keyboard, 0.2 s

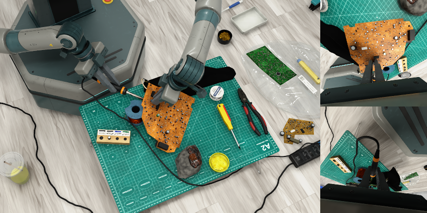R -137 1239 760, 49 84 -21, 40 0 92, 19. L 17 1224 697, -37 92 13, -29 2 -96, 8. Base. Camera 1584, 2 88 48, 100 -2 0

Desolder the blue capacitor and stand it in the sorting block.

R> x19 L> x8
